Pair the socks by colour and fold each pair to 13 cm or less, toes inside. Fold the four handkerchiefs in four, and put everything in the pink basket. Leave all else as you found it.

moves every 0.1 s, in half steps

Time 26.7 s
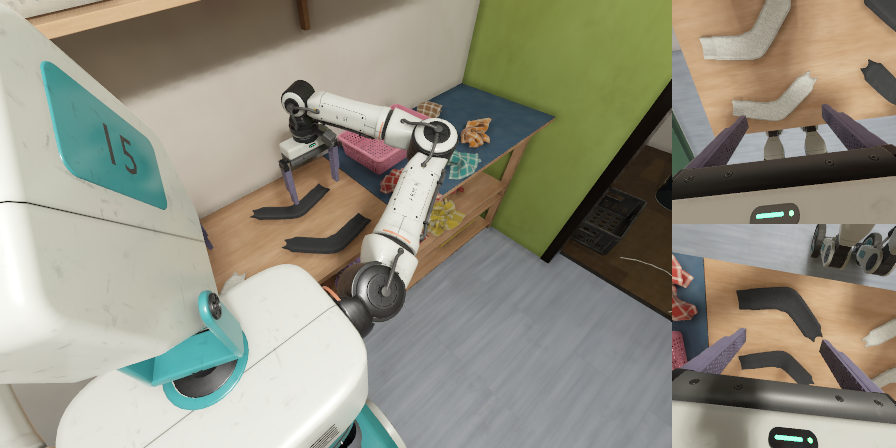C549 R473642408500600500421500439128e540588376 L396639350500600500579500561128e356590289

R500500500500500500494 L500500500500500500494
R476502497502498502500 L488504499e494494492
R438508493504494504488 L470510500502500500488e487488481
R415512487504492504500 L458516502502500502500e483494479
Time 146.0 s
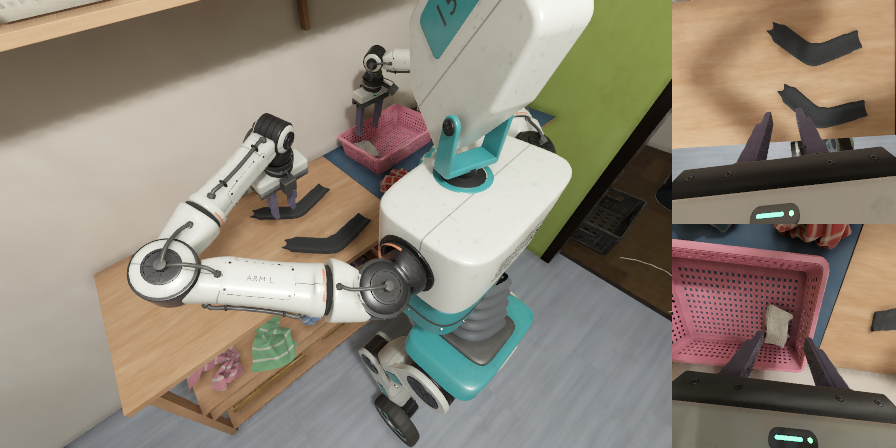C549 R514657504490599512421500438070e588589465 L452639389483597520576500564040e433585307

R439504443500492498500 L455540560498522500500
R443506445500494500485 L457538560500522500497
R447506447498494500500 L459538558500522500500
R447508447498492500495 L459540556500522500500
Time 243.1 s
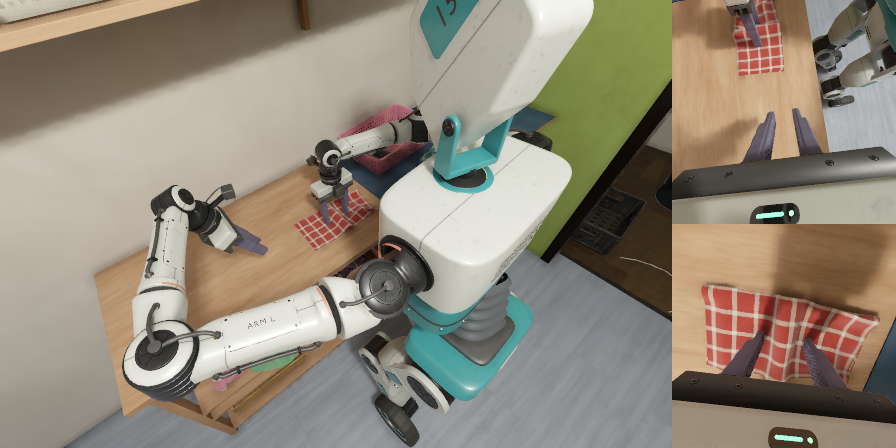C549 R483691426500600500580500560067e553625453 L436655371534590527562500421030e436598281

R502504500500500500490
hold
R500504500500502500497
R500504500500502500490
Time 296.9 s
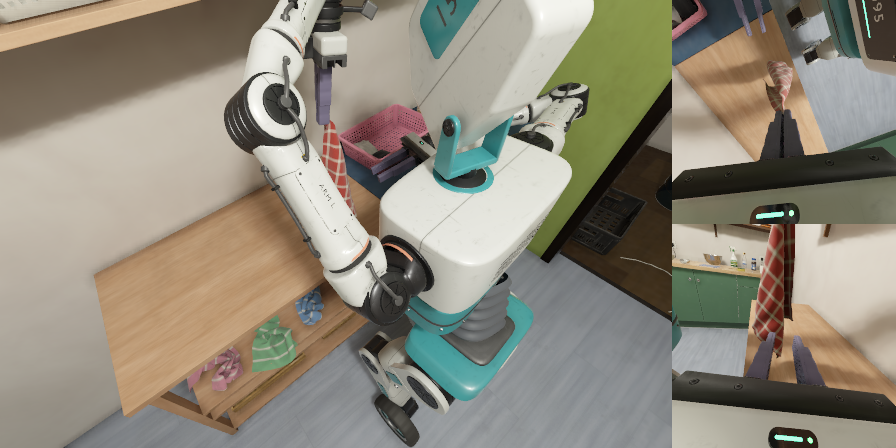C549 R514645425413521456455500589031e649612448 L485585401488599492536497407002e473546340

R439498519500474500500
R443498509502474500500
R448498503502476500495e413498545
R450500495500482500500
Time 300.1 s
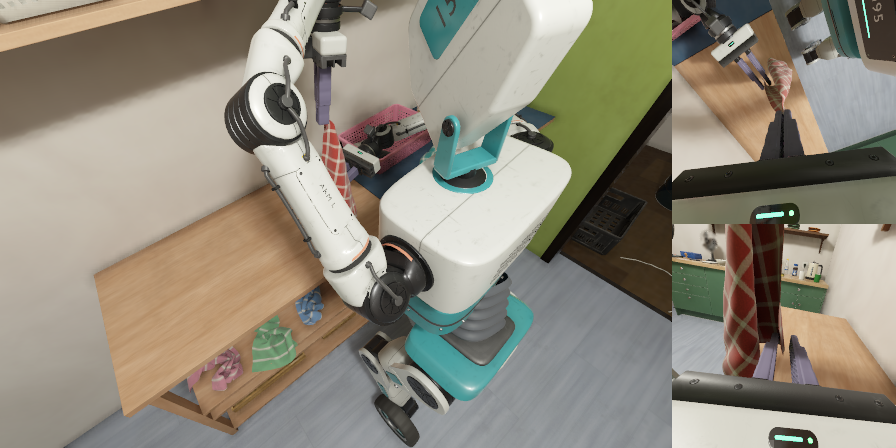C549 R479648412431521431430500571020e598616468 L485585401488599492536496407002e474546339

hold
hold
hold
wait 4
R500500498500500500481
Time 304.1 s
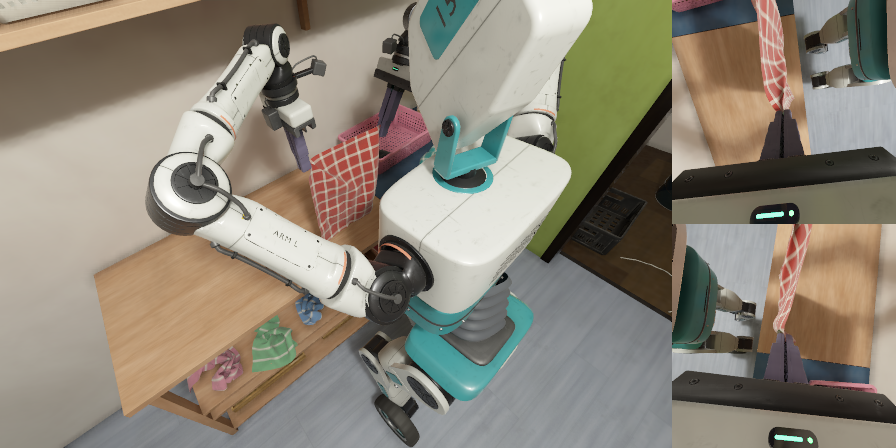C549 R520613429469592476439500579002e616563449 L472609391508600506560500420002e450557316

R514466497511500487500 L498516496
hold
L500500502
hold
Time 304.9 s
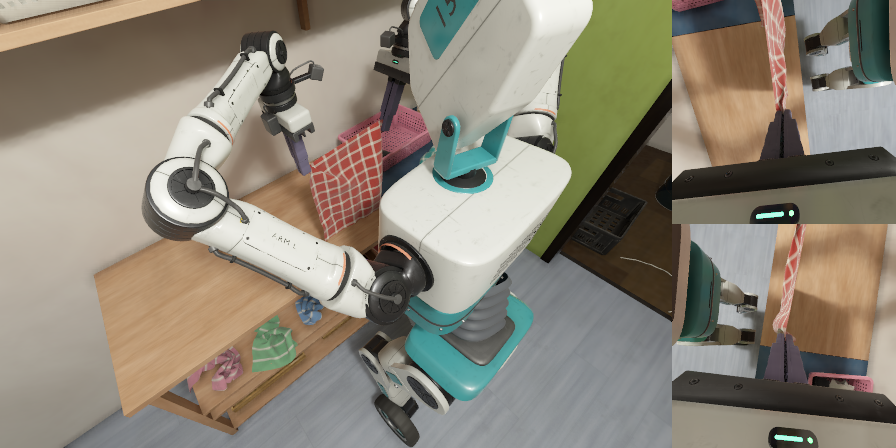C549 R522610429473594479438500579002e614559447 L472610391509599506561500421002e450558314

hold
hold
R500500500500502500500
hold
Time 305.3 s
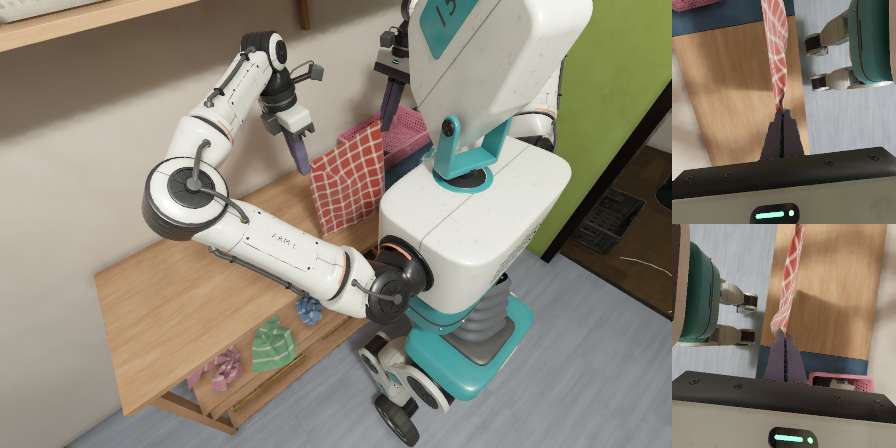C549 R522610429473594479439500579002e614559447 L472610391509599506561500421002e450558314

hold
hold
hold
hold
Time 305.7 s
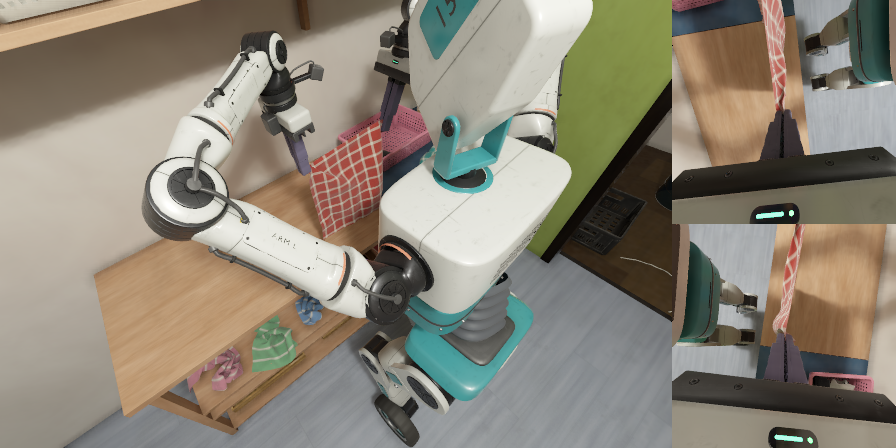C549 R522610429473594479439500579002e614559447 L472610391509599506561500421002e450558314

hold
hold
hold
hold
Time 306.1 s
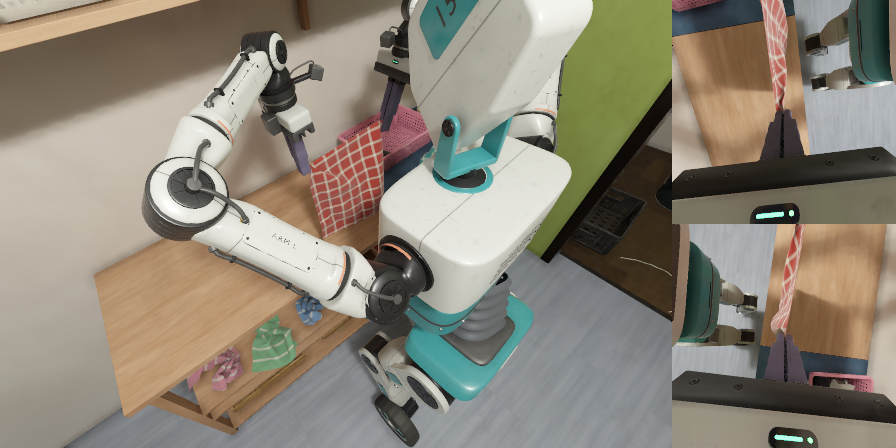C549 R522610429473594479439500579002e614559447 L472610391509599506561500421002e450558314

hold
hold
hold
hold
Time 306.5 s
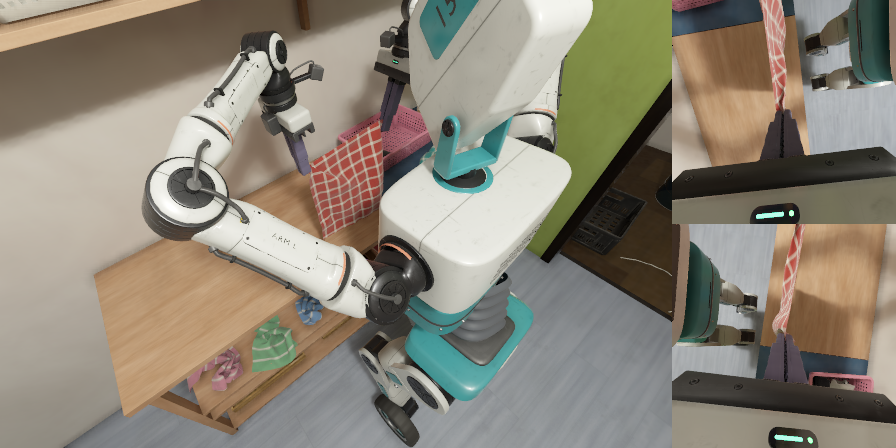C549 R522610429473594479439500579002e614559447 L472610391509599506561500421002e450558314

hold
hold
hold
hold
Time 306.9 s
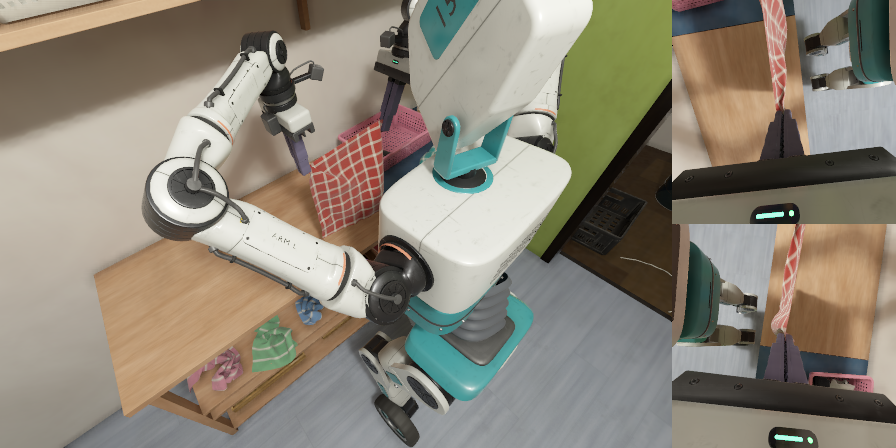C549 R522610429473594479439500579002e614559447 L472610391509599506561500421002e450558314

hold
hold
hold
hold
hold
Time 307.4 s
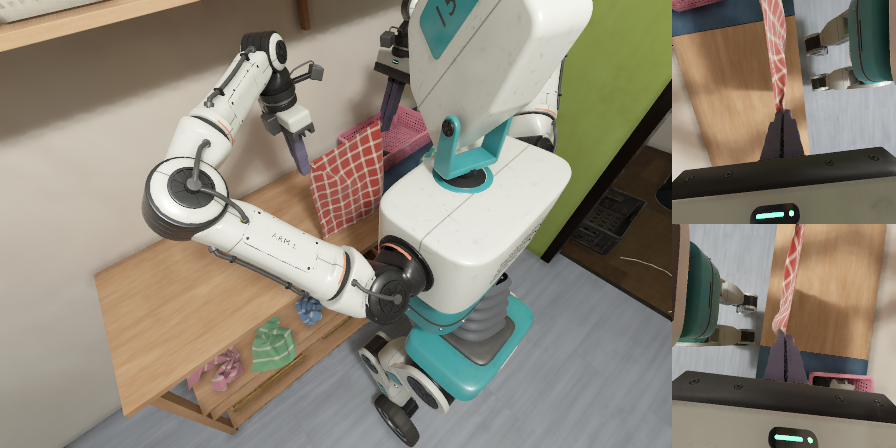C549 R522610429473594479439500579002e614559447 L472610391509599506561500421002e450558314

R500502502500500498500 L500502500
R502510504509500488500 L500508502500498502500
R504520508517500479500 L498514502498498504500
R506528508521500475500e449476487 L496518502496500504500
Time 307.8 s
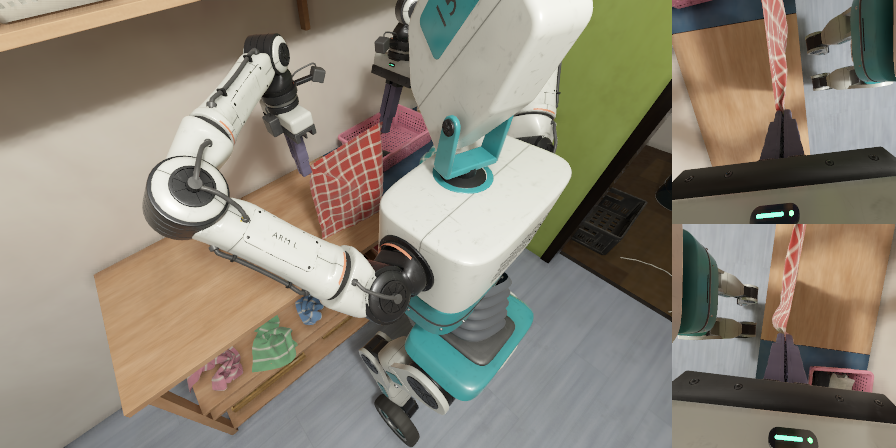C549 R522612430481597485439500579002e609556445 L472612391507600506562500421002e450557315

R505532510521500473500e444486495 L496522504
R505530510519500473500 L498522504498500504500
R506524508519500475500 L498516502498500504500
R504514504513500485500 L500508502
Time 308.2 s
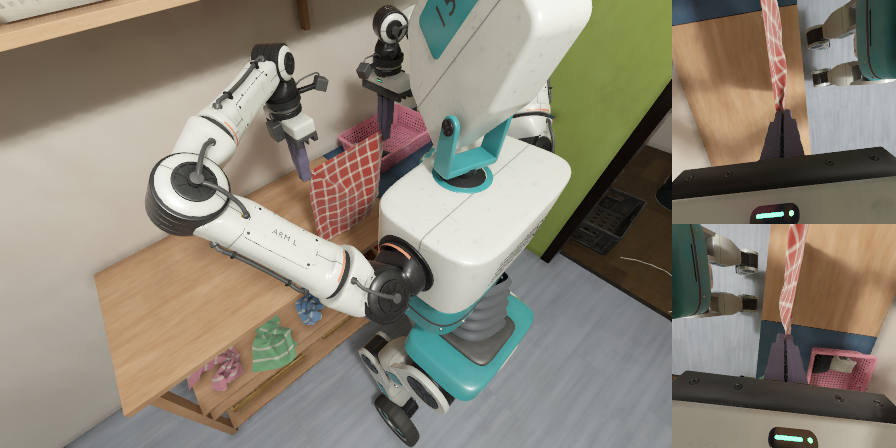C549 R523619432501600501439500579002e597552443 L471616392504600503561500421002e450558317

hold
hold
L500500500
hold
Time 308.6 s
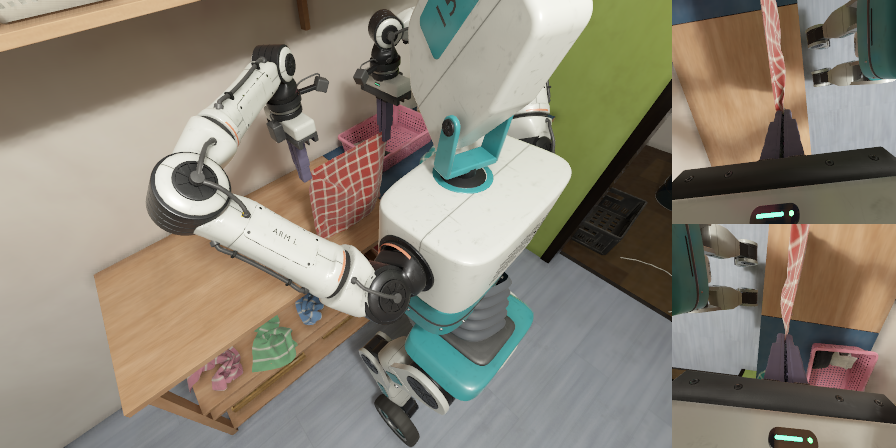C549 R523619432503600502439500579002e596552442 L471616392504600503561500421002e450558317

hold
hold
hold
hold
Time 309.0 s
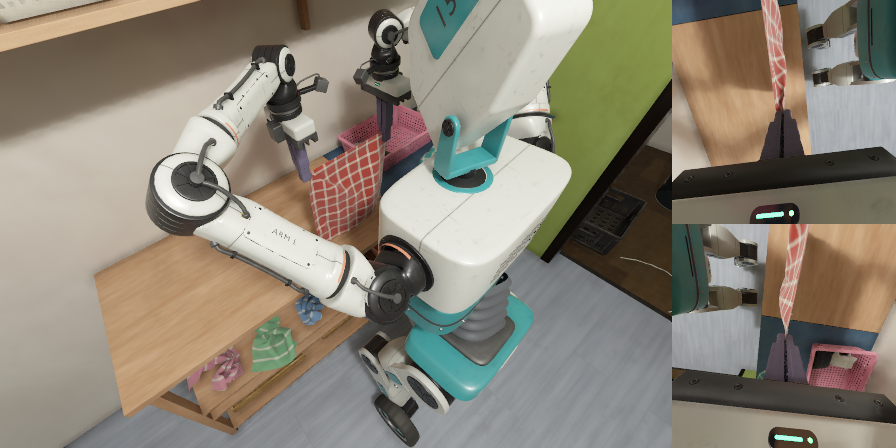C549 R523619432503600502439500579002e596552442 L471616392504600504561500421002e450558317

hold
hold
hold
hold
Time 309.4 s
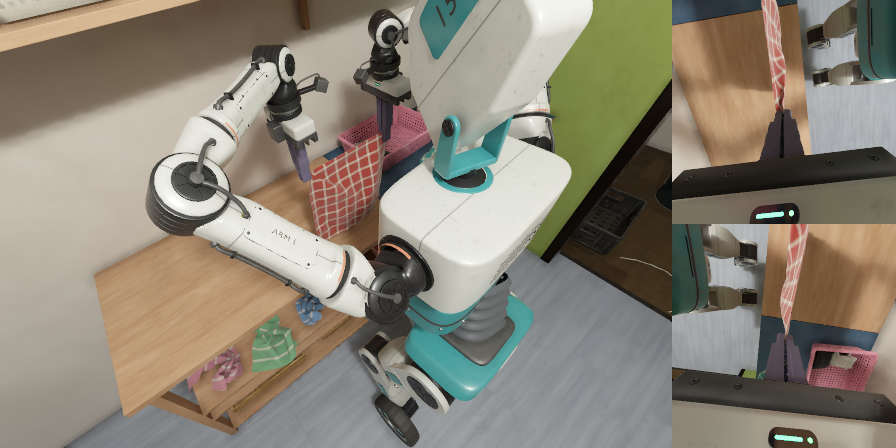C549 R523619432503600502439500579002e596552442 L471616392504600504561500421002e450558317

hold
hold
hold
hold
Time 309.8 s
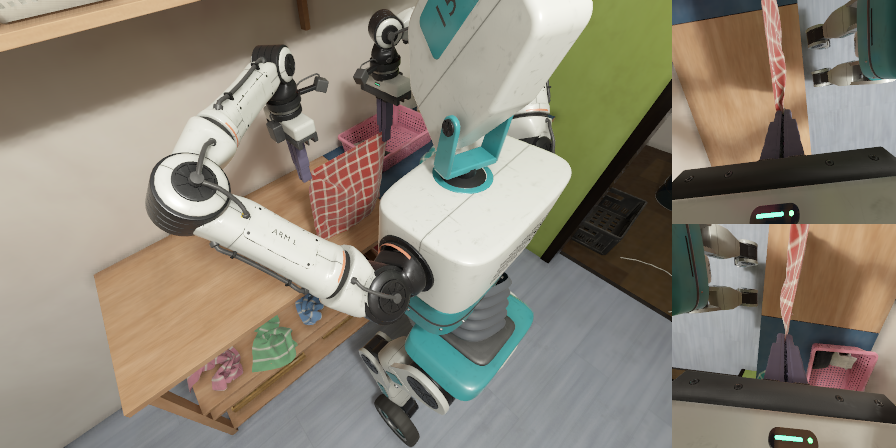C549 R523619432503600502439500579002e596552442 L471616392504600504561500421002e450558317

hold
hold
hold
hold
hold
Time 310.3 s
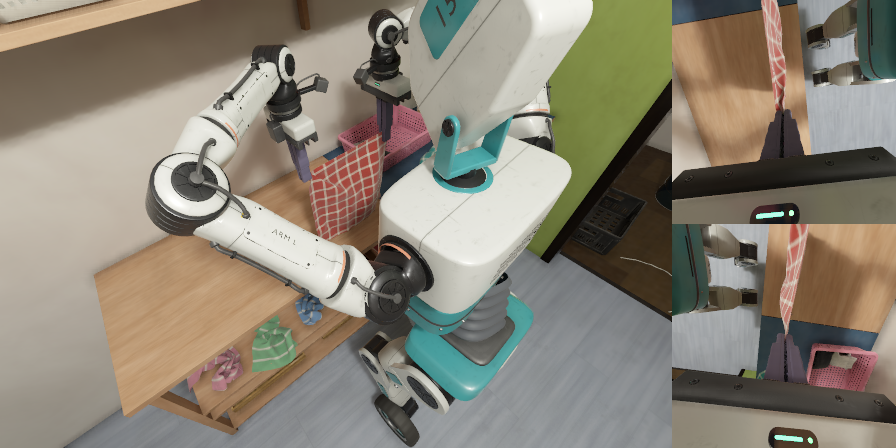C549 R523619432503600502439500579002e596552442 L471616392504600504561500421002e449558317

R494520500498500504500 L492518500
R486540503496500506500 L486536501
R483542511496500504500 L483538509
R483532517 L483530517
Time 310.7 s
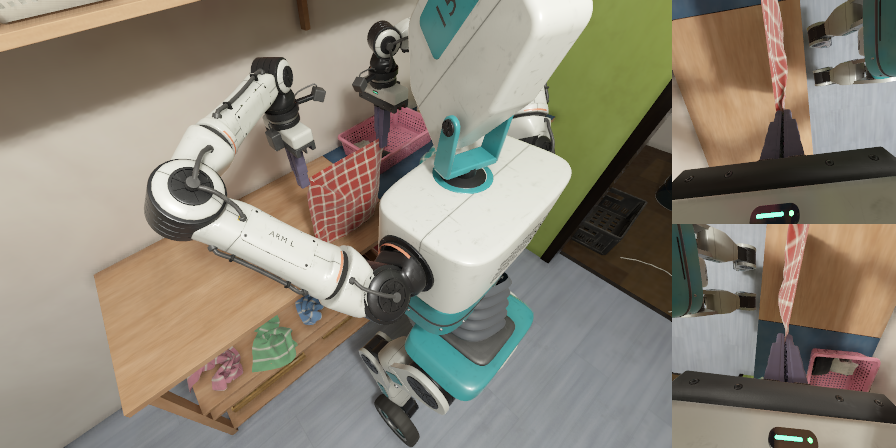C549 R521625433501600500439500579002e595555445 L469621392505600504561500421002e447561317

R483524523 L481524523e499504520
R481522527 L479522527
R476522531e480508505 L476522531
R474524533e478508505 L474524531500500502500
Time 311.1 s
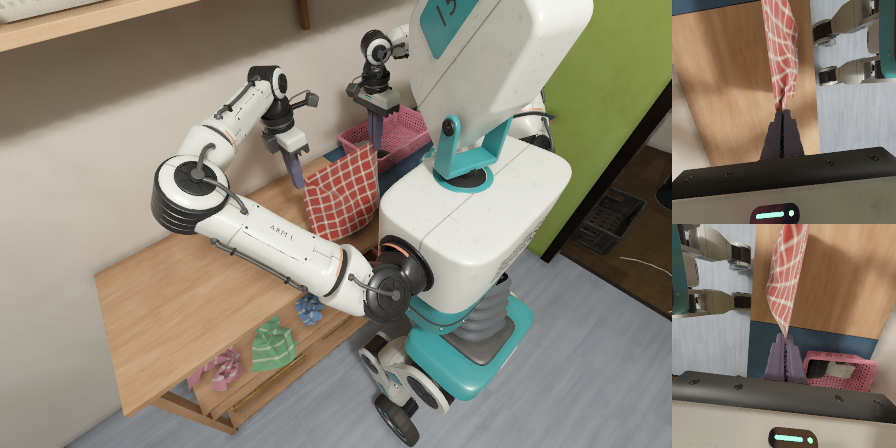C549 R517631439500600500439500579002e591557447 L464627398505600503561500421002e447562322

R474526533504500502500 L474528533504500504500
R474530533508500506500 L474532535506500504500
R472534535508500506500 L474534535508500506500
R472536537508500506500 L472536537508500506500
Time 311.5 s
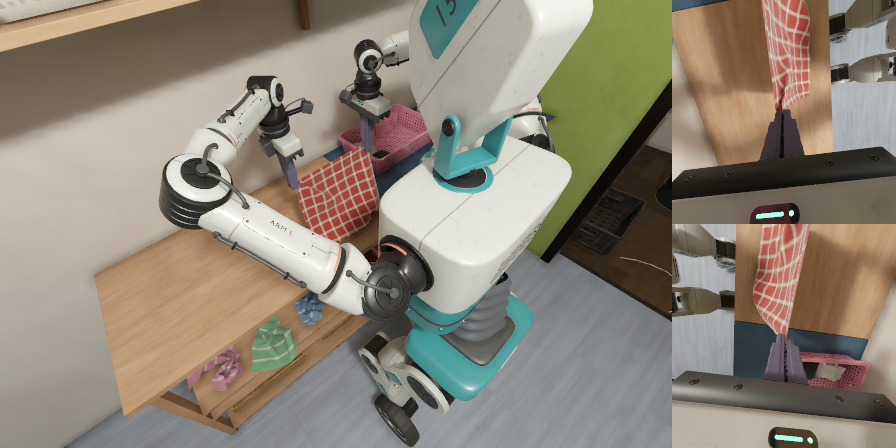C549 R511637446498600504439496579002e587560449 L458634406501600507561504421002e445565327

R472538537508500506500 L470538536508500506500e497512518
R472538537508500506500 L470538536508500506500e497510516
R472538537508500506500 L472538537508500506500e497514518
R472538537508500506500 L472536535510500507500e495516516
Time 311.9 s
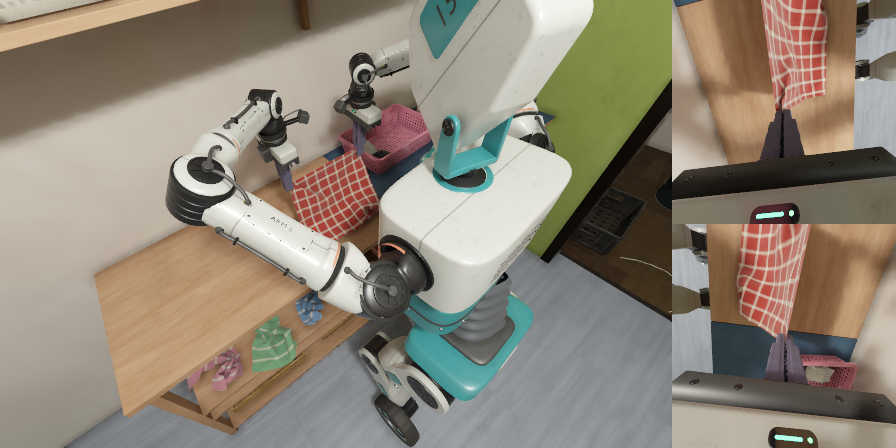C549 R504646455493599509439489578002e582563451 L452643414497599512561511421002e445569332

R474536533508500506500 L474536533510500507500e495516514
R474534531508500506500 L474534531508500506500e495514514
R476534531510500509500 L476534531508500506500e495516516
R478534531510500509500e491528516 L476534531510500507500e495516514
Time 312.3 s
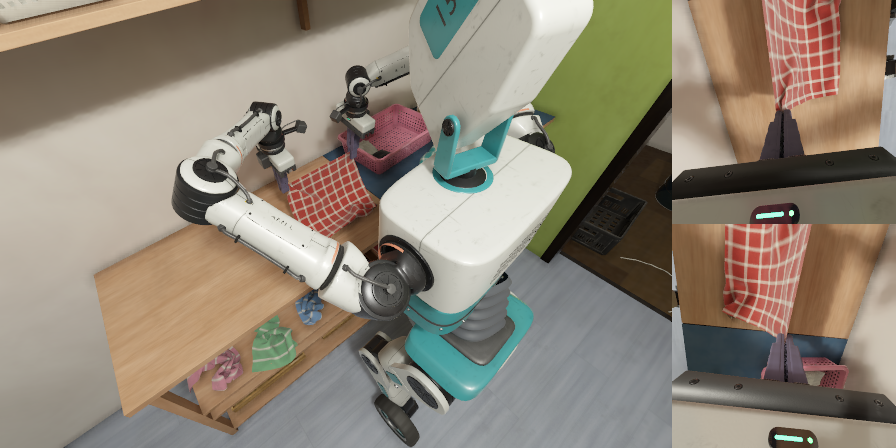C549 R499654462489598515440481577002e579567452 L446650421493598518560519422002e444572335

R478532529510500507500e491530516 L478534529510498507500e497516512
R478532529508502506500 L478532529510498507500e497514512
R479532527508500506500e489524511 L479532527508500506500e497514514
R481530525508500506500e493530516 L479530523508500506500e497514512
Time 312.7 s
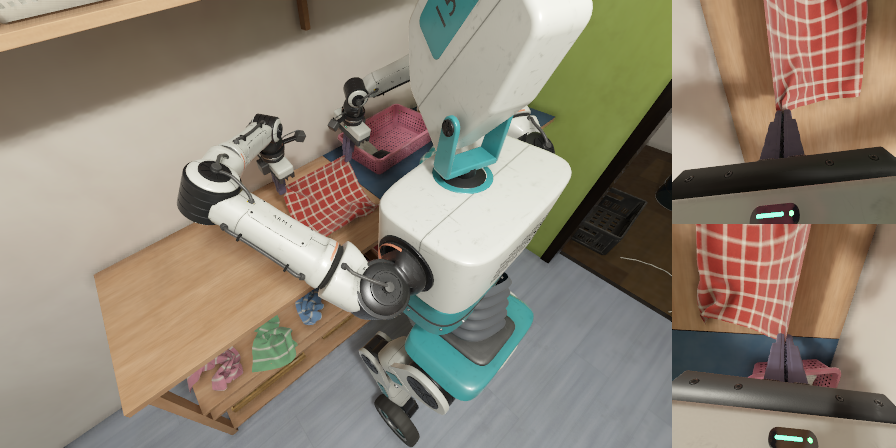C549 R494661468484597521441474576002e576573455 L442658427488596524559527424002e443576338

R489520515506500504500e497520510 L487520515
hold
hold
R500498500
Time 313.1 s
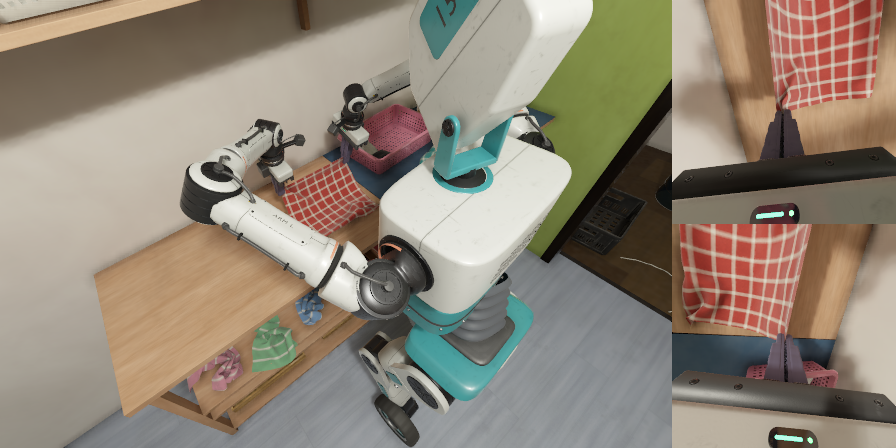C549 R493664470482596523441471575002e576576457 L440660429486596526559529425002e443577339

hold
hold
hold
R494500508 L494500508502500502500
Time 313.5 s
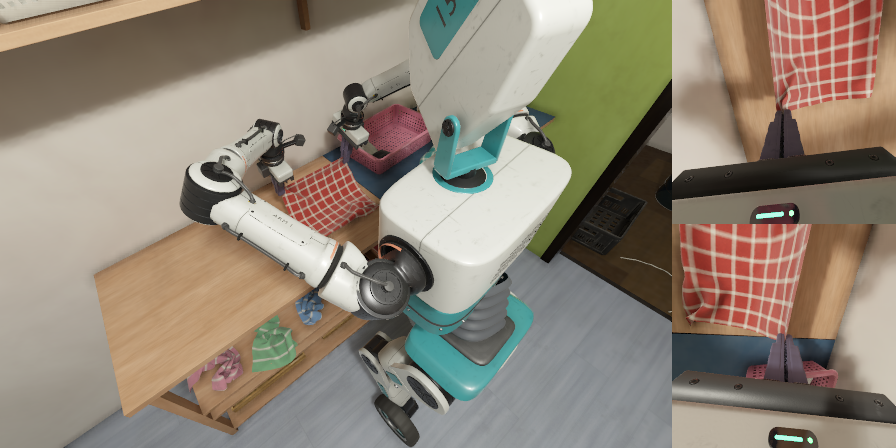C549 R492664470482596523441471575002e576576457 L440660429486595526559529425002e443577339

R487500517502500502500 L487500517
R481500523 L483500523502500502500
R479500527504500502500 L479500527
R478500529504500502500 L476500529502500502500
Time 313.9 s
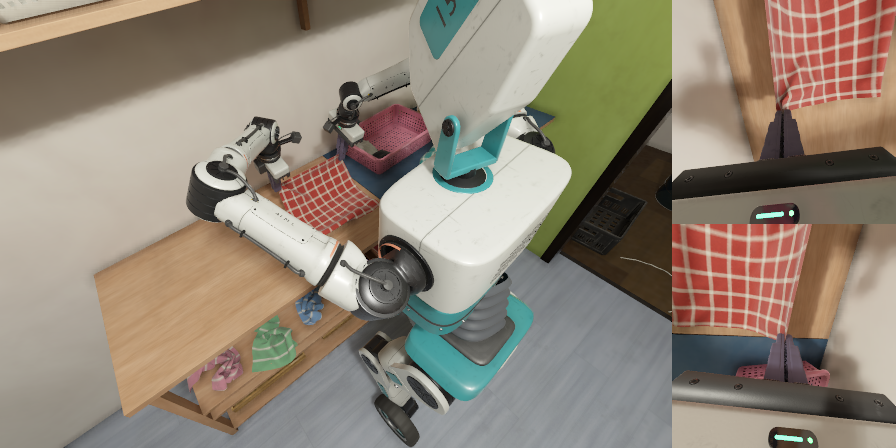C549 R488664475481595525442469575002e573577457 L436660435485595528558531425002e443579342

R476500531 L476500529504500502500
R476500531502500504500 L476498531
R479500527 L478500529e509510523
R481500525504500502500 L481500523502500502500e509504519
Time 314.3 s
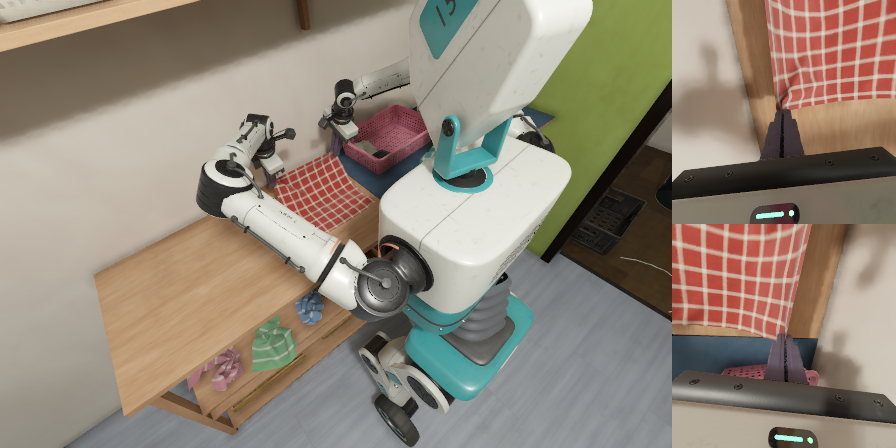C549 R483664482480594526442467575002e570580457 L431660441484594529558533425002e445582347

R485500519 L485500519504500502500
R491500512 L491500512
R498498504502500502500
hold
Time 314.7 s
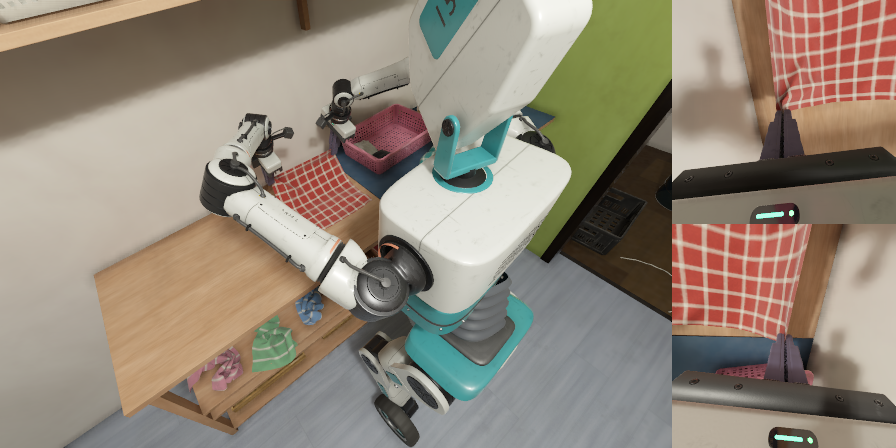C549 R482664484479594527442465574002e568582457 L429660443484594530558534426002e445583349

hold
hold
hold
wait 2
R515498479502500502500 L517498477502500502500
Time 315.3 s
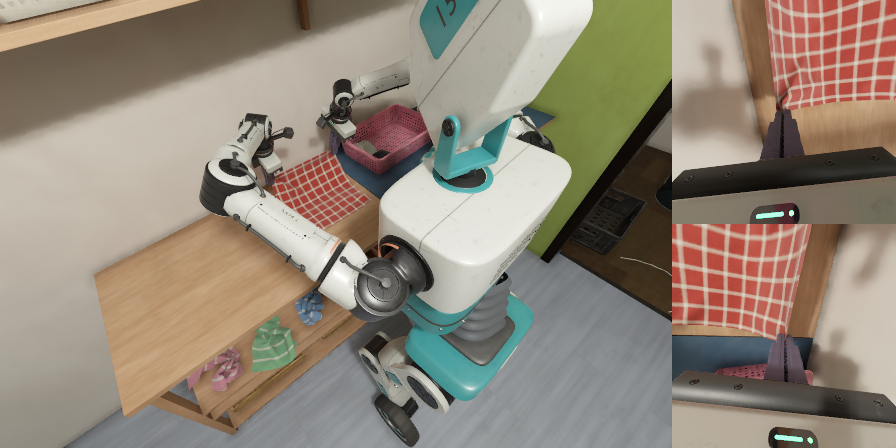C549 R482664483479594527443465574002e568581457 L430660443483594531558534426002e445583349

R532496458504500502500 L537498452504500504500
R543494446506500504500 L545496440506500504500
R543500444504500504500 L545500440506500504500
R545512442504500504500e538492508 L545512440506500504500e487484447
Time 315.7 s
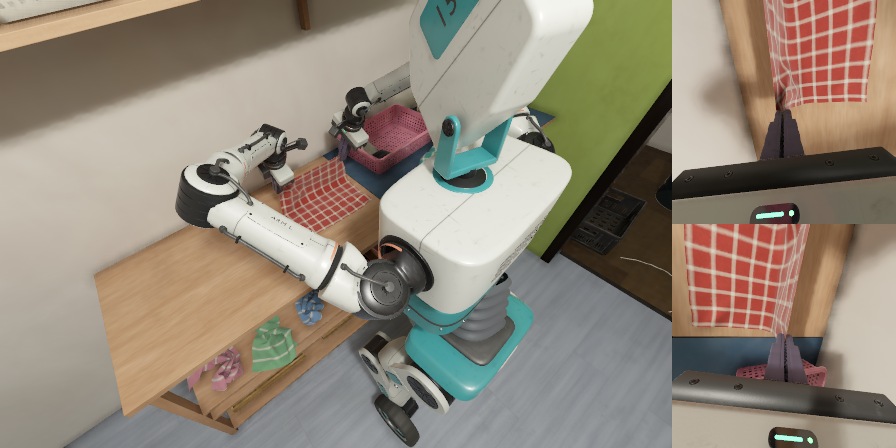C549 R491663472475592531444460572002e577575457 L439660430480591535556540428002e442576337

R549520441506500504500e534496508 L547522438506500504500e487494453
R549530439508500504500 L549534439506500504500e482510459
R545538440506500504500e512508507 L545542440504500504500e480522467
R541544448504502502500e507530516 L541548448504500504500
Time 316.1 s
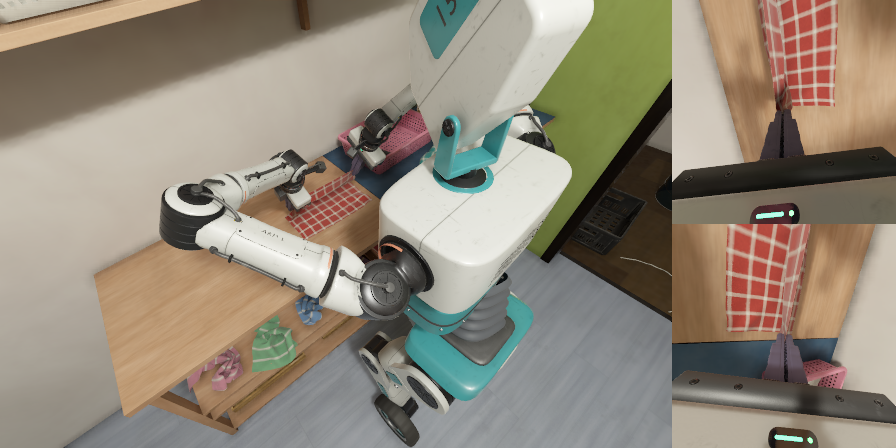C549 R501670458472589536445454570002e582575458 L449668417476589539555546430002e438578328

R534548456504502502500 L536550458504500502500
R530548464504500502500 L530554464502500502500e486530495
R524546469502500502500 L522552469502500502500e480546495
R517542477502500502500 L515546479e484546501
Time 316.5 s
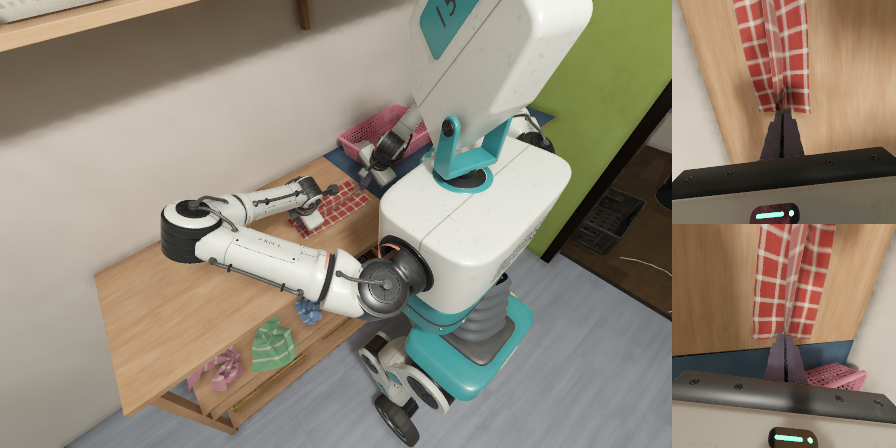C549 R507680451471588538447452569002e581581460 L456679409475587542554549431002e435585326

R511536485e489534511 L511540487e490532505
R506530492e497540514 L507536490502500502500e496524508
R504526494502500502500e499536512 L504530494
R502514496 L502516496
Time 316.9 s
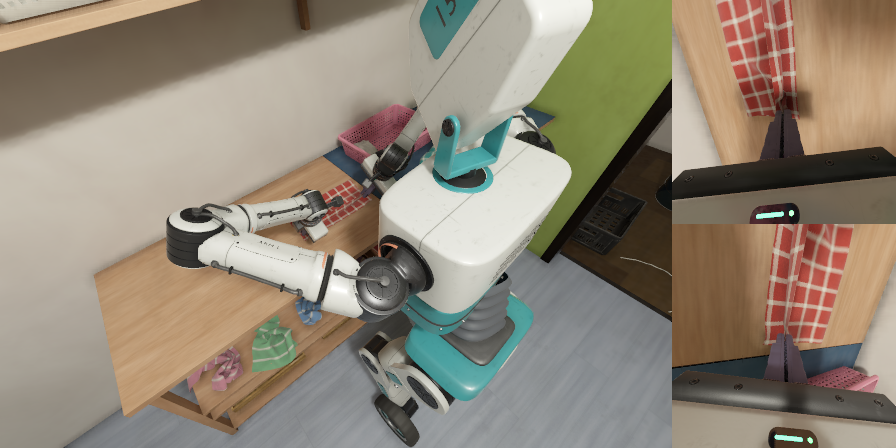C549 R509687449470587539447450569002e579589463 L457686408474587543553550431002e434591328

L502506498
hold
hold
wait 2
R500504502 L496504504
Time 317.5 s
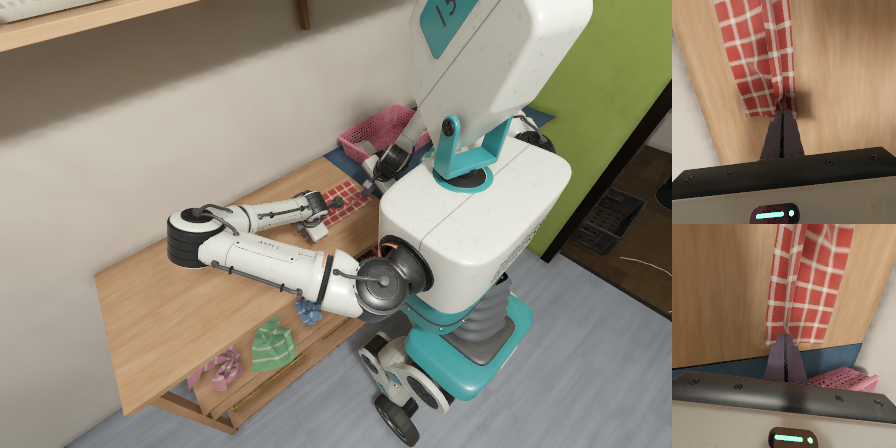C549 R509687449469587540447450569002e579589463 L457686407474587542553550431002e434591328

R500506504500500500510 L492508508502500500507
R500504502500500500508 L494506506
L498502502
hold
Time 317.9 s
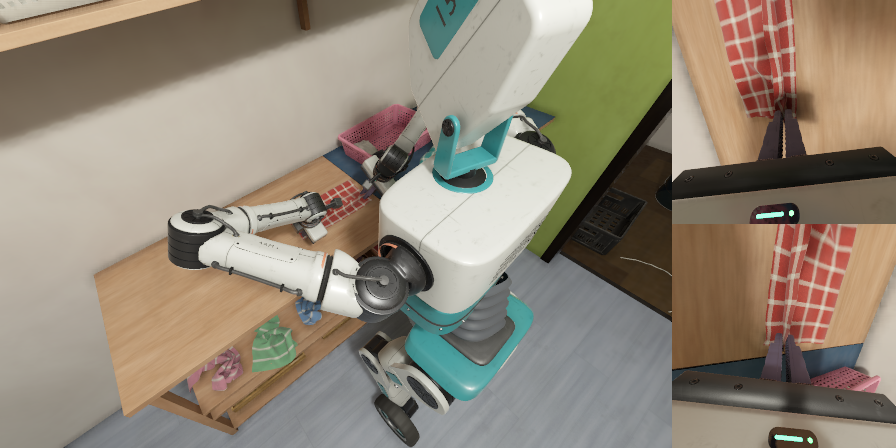C549 R509688449470587540447450569007e579590463 L456687409474586543553550432005e433592328

R500500500500500500508 L500500500498500500510
hold
hold
hold
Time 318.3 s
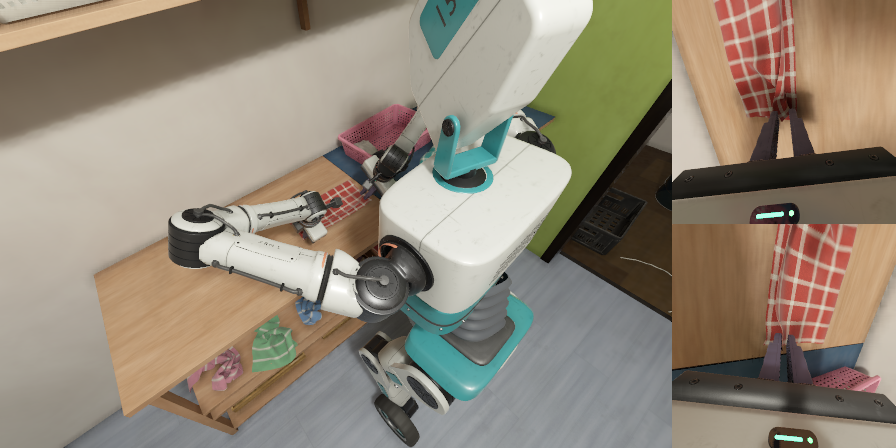C549 R509688449470587540447450569010e579590463 L456687408474587542553550431018e434592328

hold
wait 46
R502496496 L502496498
R504490492 L504492494
R509484488 L509484490
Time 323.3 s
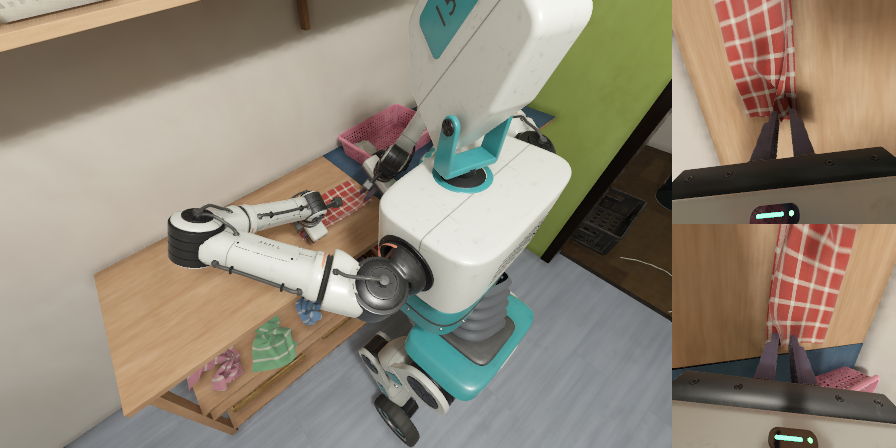C549 R509687448470587540447450569018e579589463 L457687408474587542553550431018e434591328

R513480487 L511480487
R513478485 L511478485
R509478488 L509478486
R504486494 L506486492
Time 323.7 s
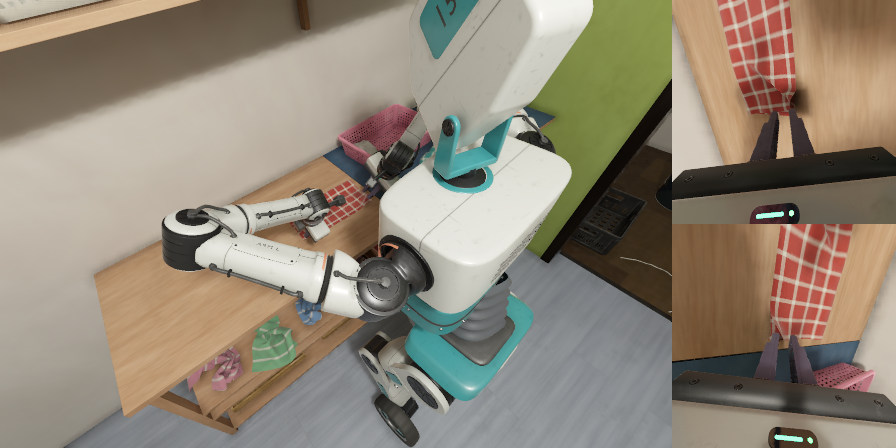C549 R511682446469587540447450569018e581586462 L459682405474587543553550431018e434589325

hold
hold
L500500500
R500498498500500500504 L500498498
R500488496494508500500 L502488492498500494500
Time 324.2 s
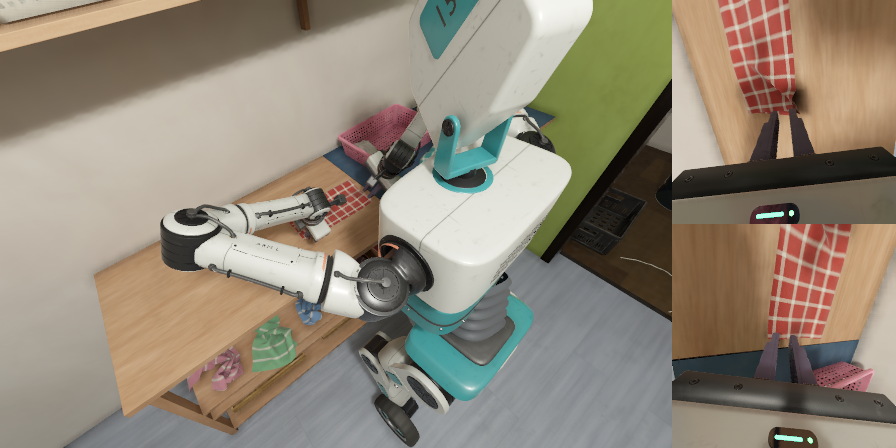C549 R512681445470587540447450569018e581586462 L459681404474587542553550431018e434588325

R498474494486516501508 L503478486497502490500
R494468494484520501500 L501472480495504488500
R494468492484522499504e504480494 L499472478495504488500
R493474490484520499500e502482494 L497474480495504488500
